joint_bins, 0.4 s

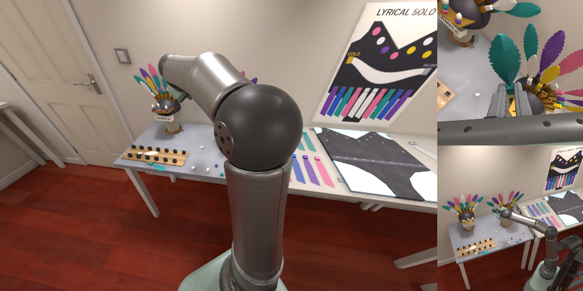R joints -3 7 0 90 -37 45 3, 630 -69 369, 66 -40 -64, 6 -82 57, 12. Torso joints 331. Base. Head -27 40. Camera 8 111 612, 68 -35 -64, -45 -89 0

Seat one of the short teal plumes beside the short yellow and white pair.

141 126 106 141 120 105 210 0 128 128 128 128 128 128
